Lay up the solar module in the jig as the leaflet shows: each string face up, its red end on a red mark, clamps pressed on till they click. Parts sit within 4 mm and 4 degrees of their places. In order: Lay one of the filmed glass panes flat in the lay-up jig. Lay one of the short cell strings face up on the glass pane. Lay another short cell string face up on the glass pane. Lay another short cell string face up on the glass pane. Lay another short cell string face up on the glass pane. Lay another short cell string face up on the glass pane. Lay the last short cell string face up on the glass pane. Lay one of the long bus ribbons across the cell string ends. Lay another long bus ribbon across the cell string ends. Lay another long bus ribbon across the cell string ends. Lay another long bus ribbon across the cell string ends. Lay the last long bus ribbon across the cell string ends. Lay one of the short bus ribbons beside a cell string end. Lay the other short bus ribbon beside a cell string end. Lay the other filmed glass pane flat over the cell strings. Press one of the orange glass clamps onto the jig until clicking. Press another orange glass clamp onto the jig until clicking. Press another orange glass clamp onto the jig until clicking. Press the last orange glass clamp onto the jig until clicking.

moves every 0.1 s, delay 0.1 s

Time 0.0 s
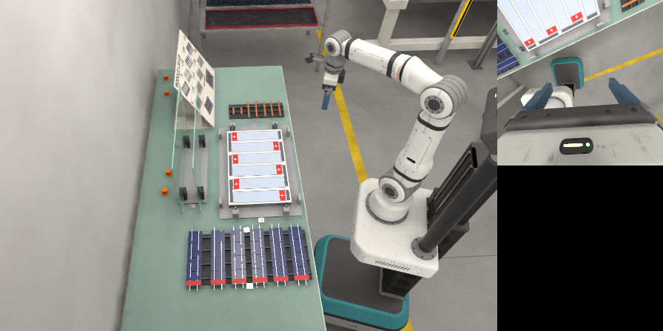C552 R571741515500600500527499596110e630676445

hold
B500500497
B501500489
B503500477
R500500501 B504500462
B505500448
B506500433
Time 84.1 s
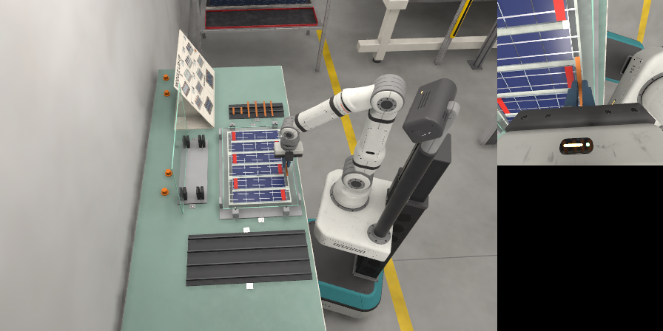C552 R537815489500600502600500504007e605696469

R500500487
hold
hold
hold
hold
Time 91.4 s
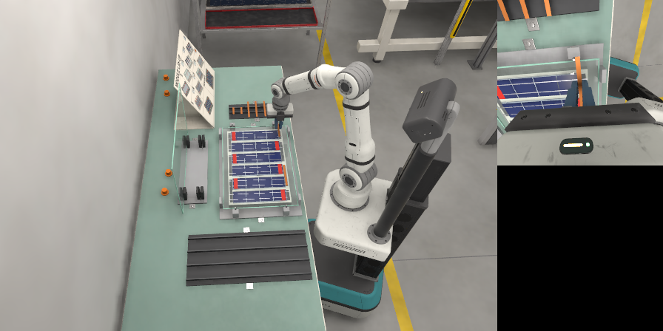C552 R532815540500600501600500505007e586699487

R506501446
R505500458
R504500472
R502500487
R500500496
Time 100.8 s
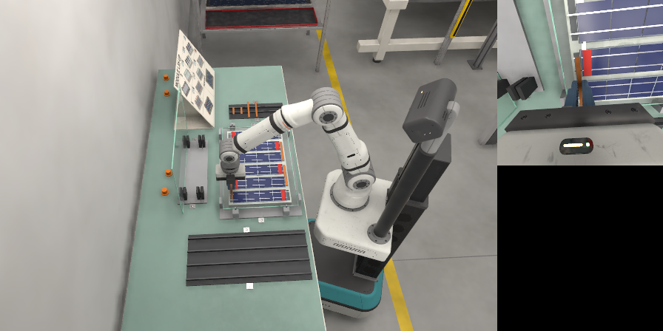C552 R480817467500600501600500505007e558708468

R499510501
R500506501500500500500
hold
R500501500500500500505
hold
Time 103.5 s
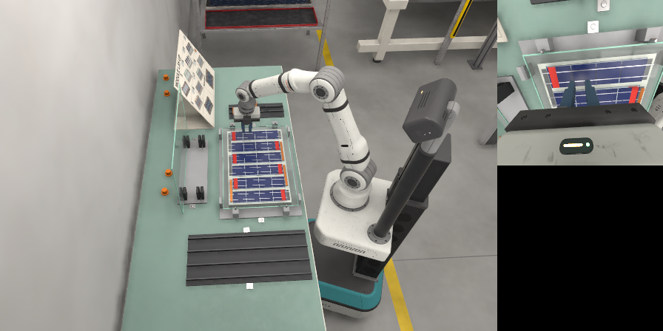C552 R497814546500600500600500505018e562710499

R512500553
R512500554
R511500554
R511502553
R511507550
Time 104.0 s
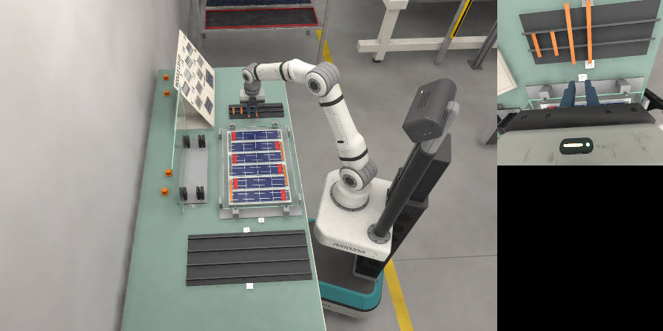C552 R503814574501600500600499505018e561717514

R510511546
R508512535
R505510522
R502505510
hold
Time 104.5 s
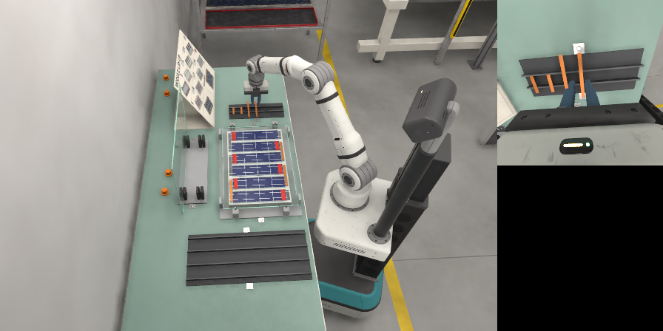C552 R507819590501600500600499505018e560724524

R500500500
hold
hold
R501504500
R501508499500499501500
R502514499
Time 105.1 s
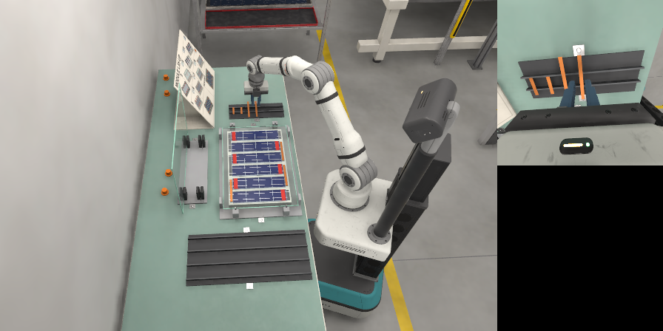C552 R507821590500600500600500505018e560724524

R502516499
R502514499
R501508499
R501503499
R500501500
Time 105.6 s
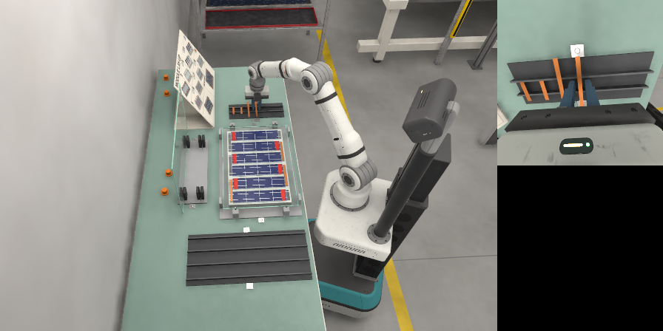C552 R508827590500600500600500505018e559726525

hold
R500500500501500500489
hold
R500499500
hold
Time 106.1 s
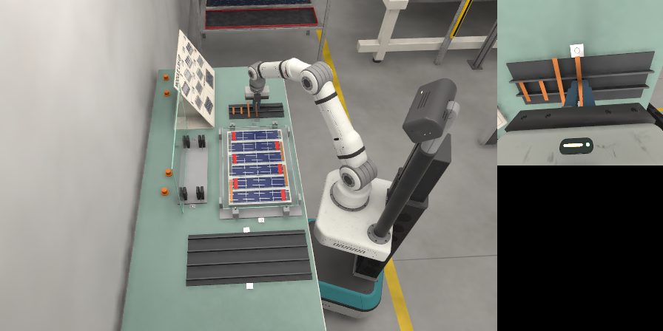C552 R508827590500600501600500506007e559726525

hold
hold
R500493498
R499486495
R496476486
R492471476
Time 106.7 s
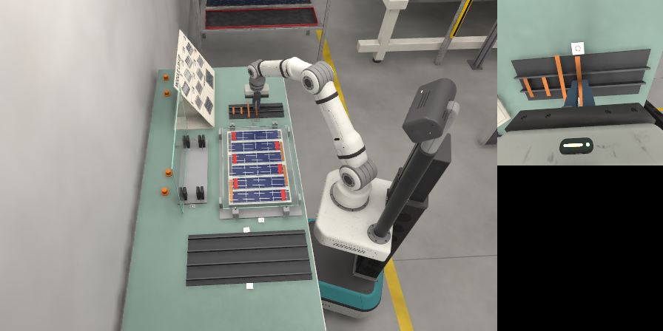C552 R507821587500600501600500505007e560723522

R488476463
R486486453
R484495448499500500500
R483498446
R483500445
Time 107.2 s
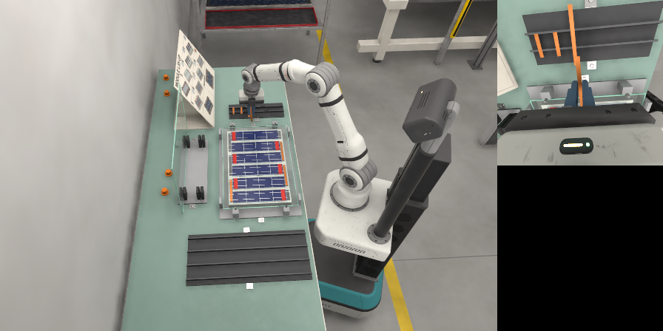C552 R499814563500600501600500505007e561714508

R483500445
R483501445
R483501445
R483500445
R483500445
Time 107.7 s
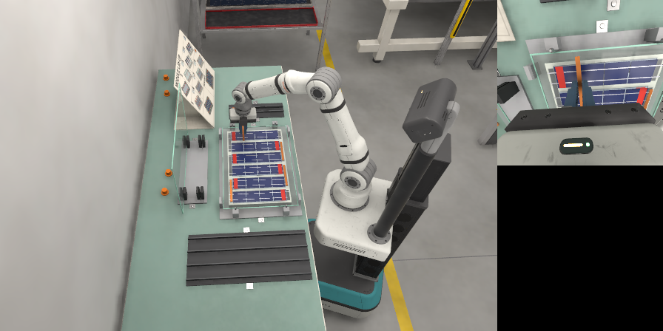C552 R490815534500600501600500506007e560710494

R483500445
R483500445
R483500446
R484500450
R488500461
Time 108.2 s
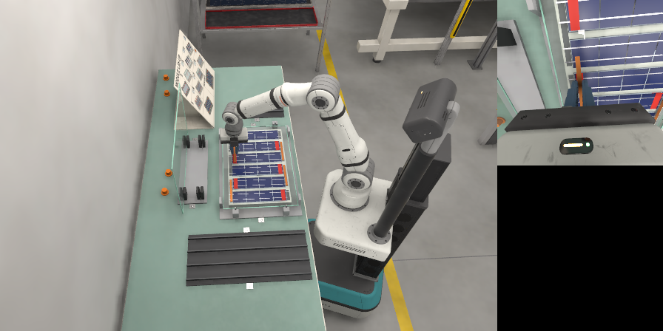C552 R481815506500600501600500505007e557709483

R492500474
R496500488
R499500496
hold
hold
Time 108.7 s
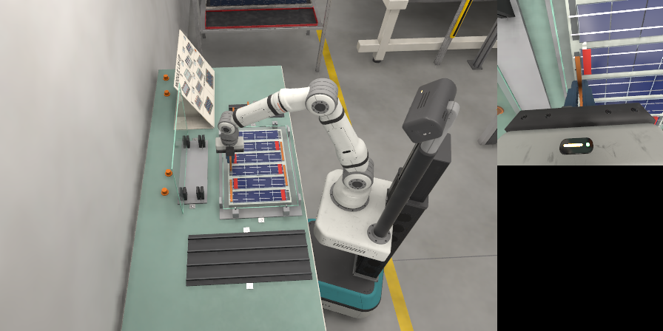C552 R479815499499600501600500505007e556709481

R499504501
R499508501500501499500
R499512501
R499513501499501500500
R500510501
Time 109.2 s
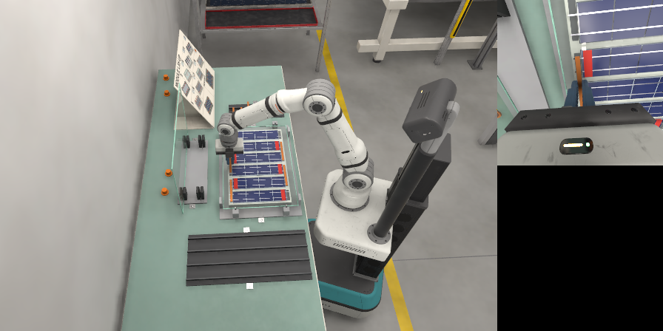C552 R478820500500600500600500504007e554710481

R500506501
hold
R500501500500500500505
hold
hold
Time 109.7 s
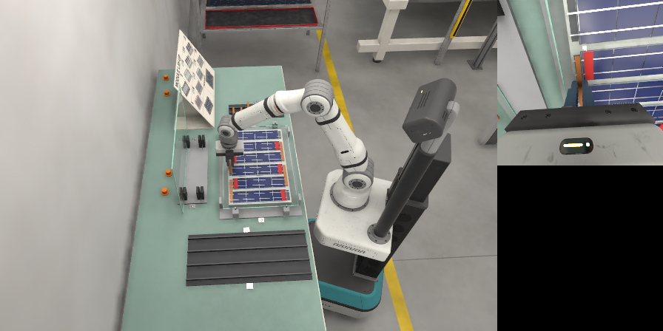C552 R478821500500600499600500504010e553711482

hold
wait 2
R500495502
R501489506500500500506
R504484518
R507484530
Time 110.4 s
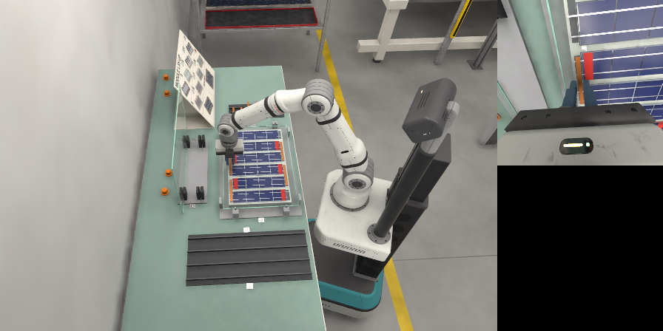C552 R478818502500600500600500504012e555710483

R509488542
R510494549
R511498553
R511500554
R511500554
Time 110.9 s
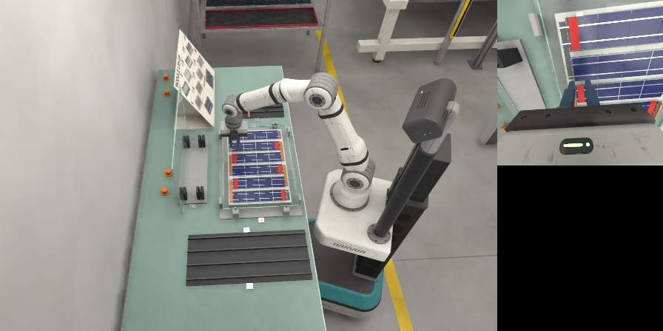C552 R484814525500600499600500504018e557711493

R512500554
R512500554
R511500554501500500500
R511500553
R511500554
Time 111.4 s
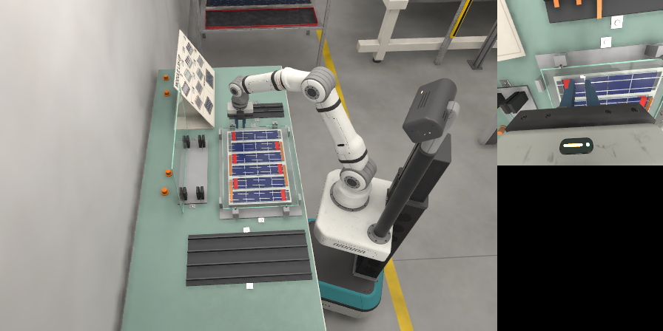C552 R490814554500600499600500504018e556716506

R512500554
R512502553
R511506551
R509511547
R507512535
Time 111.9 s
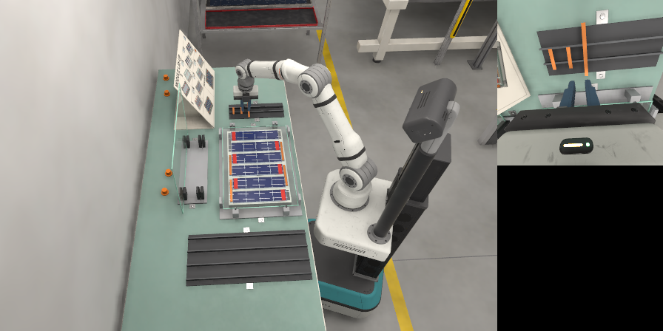C552 R496816581500600499600500504018e555725521

R505510522
R503505510
hold
hold
hold
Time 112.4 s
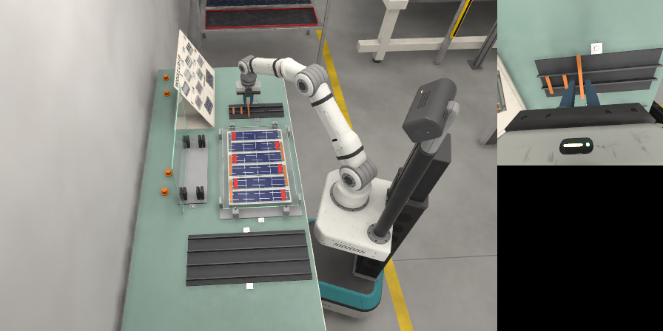C552 R498820590500600500600500504018e555728525

hold
R500504500
R500508500
R501514499
R501516499501499500500
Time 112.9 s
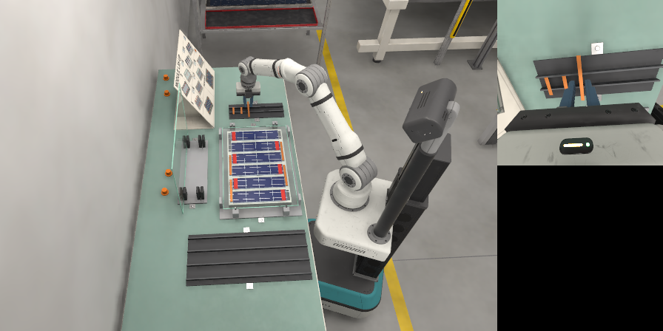C552 R498823590500600500600500504018e554729525

R501513499
R500508499
hold
R500501500
R501500500500500500489
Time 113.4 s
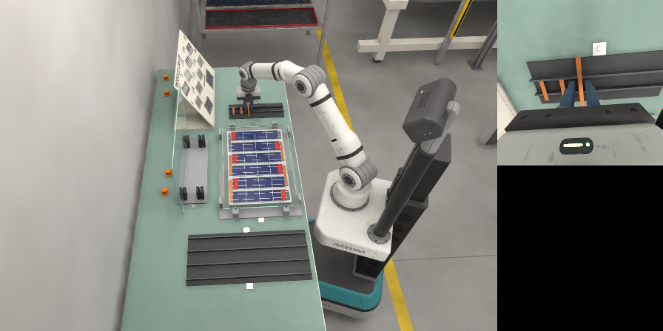C552 R498827589500600501600500505018e554730526

hold
R500499500
hold
hold
hold
hold
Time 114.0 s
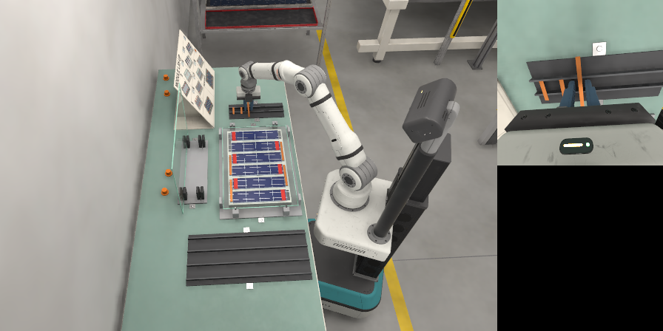C552 R498827589500600501600500505015e554730526

hold
hold
hold
R500495499500500500497
R499488497
R497478490
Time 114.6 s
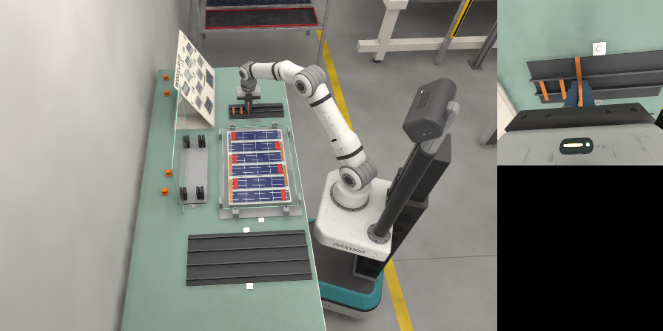C552 R498825589500600501600500505007e554729525

R494473482
R490476471
R486483462
R484492456
R483497453
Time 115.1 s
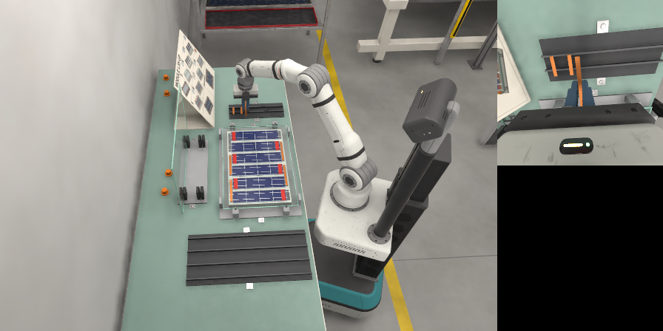C552 R493815575500600501600500505007e555721514

R482500451
R482501451
R482501451
R482501452
R483500453
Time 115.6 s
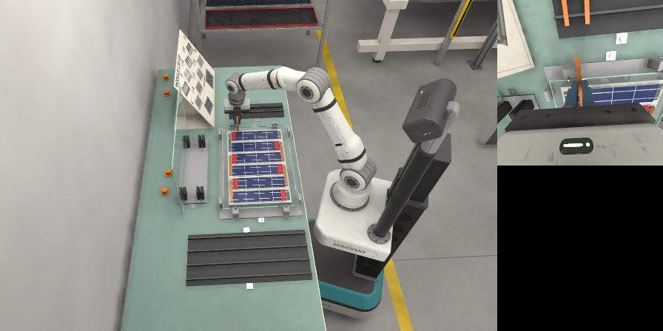C552 R483815550500600501600500505007e552716502

R485500457
R489501467
R492500479
R496500490
hold
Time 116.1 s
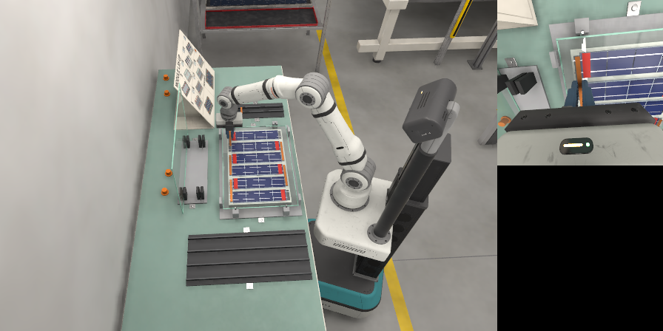C552 R477815533500600501600500505007e551715495

hold
hold
hold
R500503500
R500507500499500500500
R500511501
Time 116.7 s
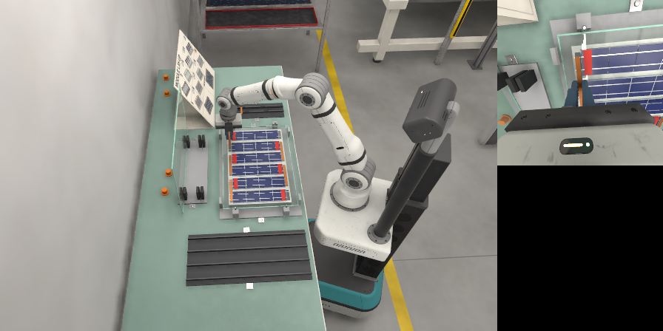C552 R477816532500600501600500505007e551715495

R500513501
R500510501500501500500
R500506500
hold
R501501500500500500505
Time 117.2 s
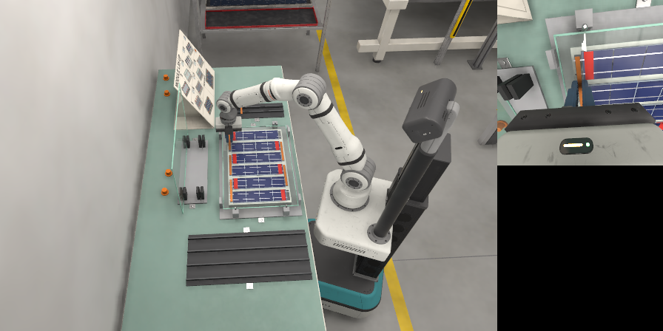C552 R477821533500600500600500504007e549717497

R500500500
hold
hold
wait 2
R501495502
R502489506500500500506
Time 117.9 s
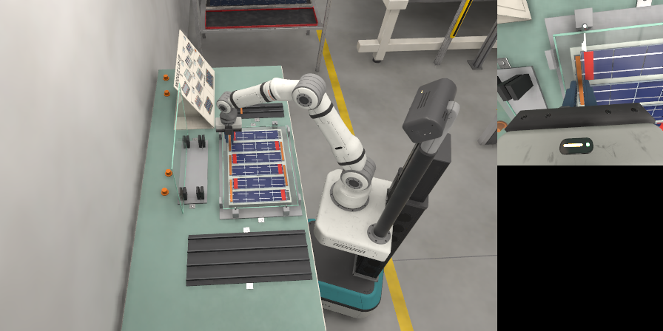C552 R477821533500600500600500504012e549717497

R504484518
R506484530
R509489542
R511495549
R512498553
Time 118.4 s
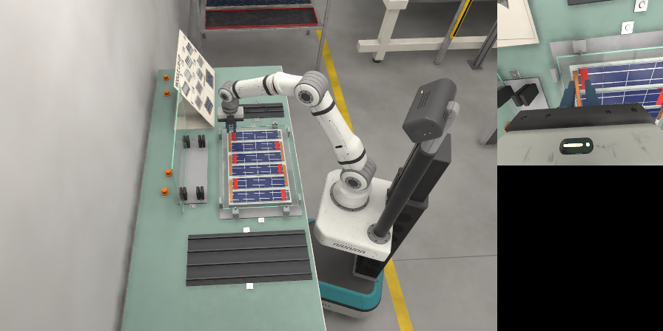C552 R480814547500600499600500504018e551718504

R512499553
R512500553
R512502553
R511507552
R510511547
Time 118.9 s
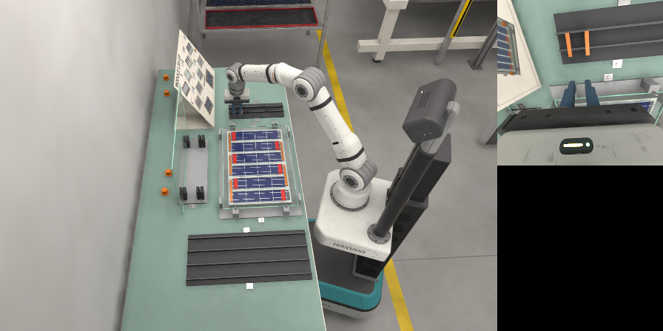C552 R486815575500600499600500504018e551727518

R508512535
R505510522
R502505510
R501502504
hold
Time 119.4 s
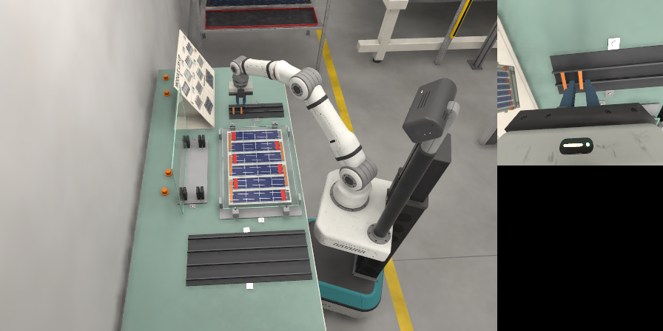C552 R489819588501600499600499504018e550732525

hold
R500503499
R500508499500499501500
R500514499
R501516500501500500500
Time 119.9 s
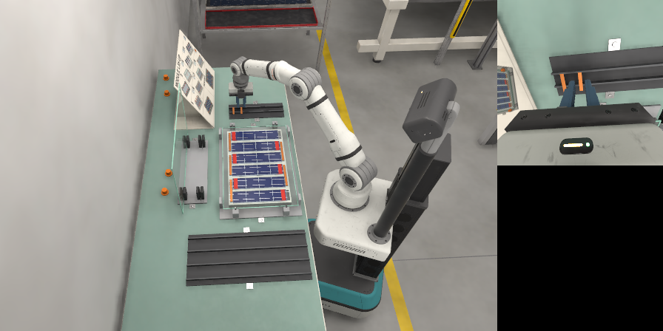C552 R489822588500600500600500505018e550733525

R501513500
R500508500
hold
R500501500
R500500500500500500489
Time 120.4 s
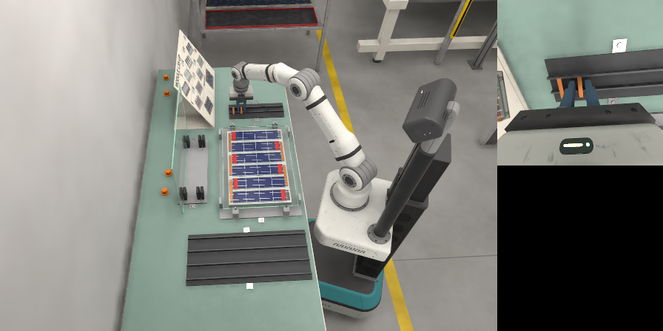C552 R489827588500600500600500505018e549734526

hold
hold
hold
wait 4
R501494499
R503488497
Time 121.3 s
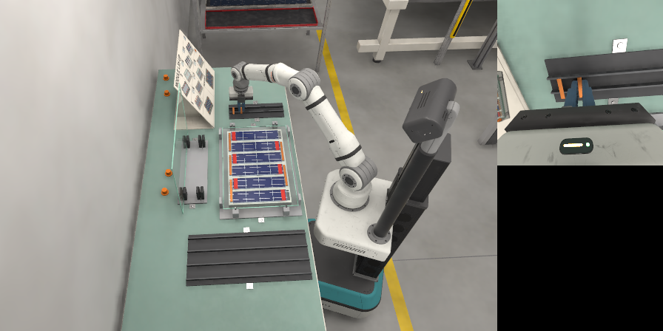C552 R489827588500600500600500505007e549734526

R508478492
R514472486
R523475478
R530483472
R535492468
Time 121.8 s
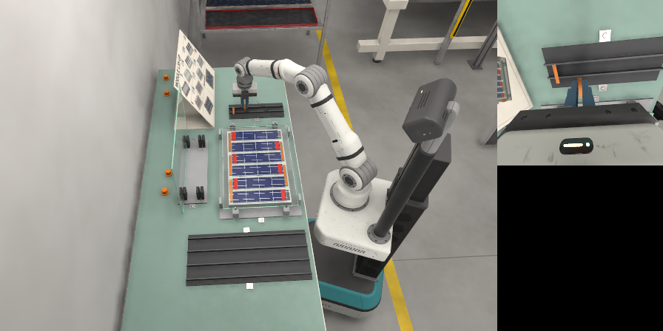C552 R497816581500600501600500505007e558721517

R537497465
R538500463
R538501463
R538501464
R537500464
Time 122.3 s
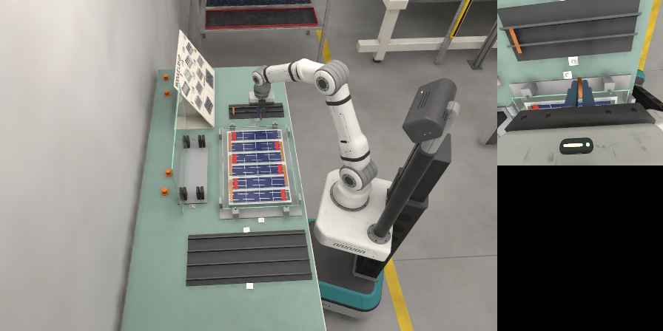C552 R516815562500600501600500505007e572707503

R536500465
R534500468
R526500476
R516500484
R507500492
